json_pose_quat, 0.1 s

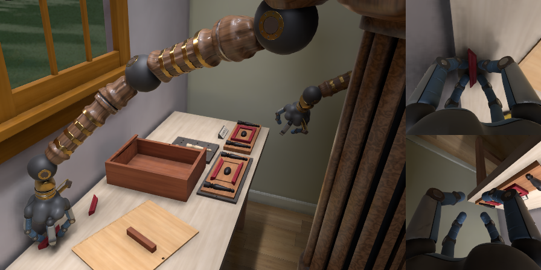R 683 -384 144, 56 -13 -82, 73 54 41, 60, tips 0 -40 179, 40 0 179, 0 40 179, -39 0 179. L 498 763 21, 6 6 -100, 3 -100 -6, 37, tips 0 29 179, 30 0 179, 0 -28 179, -28 0 179. Base. Camera -463 712 867, 78 -42 -46, -45 -89 5
{"right": {"position": [0.683, -0.384, 0.144], "rotation": [0.288, 0.471, 0.829, 0.085], "gripper": 0.060, "thumb": [0.000, -0.040, 0.179], "index": [0.040, 0.000, 0.179], "middle": [0.000, 0.040, 0.179], "ring": [-0.039, 0.000, 0.179]}, "left": {"position": [0.498, 0.763, 0.021], "rotation": [0.032, -0.999, -0.015, -0.033], "gripper": 0.037, "thumb": [0.000, 0.029, 0.179], "index": [0.030, 0.000, 0.179], "middle": [0.000, -0.028, 0.179], "ring": [-0.028, 0.000, 0.179]}, "base": [0.000, 0.000, 0.000]}

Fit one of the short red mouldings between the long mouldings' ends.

{"right": {"ring": [-0.040, 0.000, 0.179]}, "left": {"position": [0.499, 0.763, 0.021], "gripper": 0.029, "thumb": [0.000, 0.025, 0.179], "index": [0.025, 0.000, 0.179], "middle": [0.000, -0.023, 0.179], "ring": [-0.023, 0.000, 0.179]}}
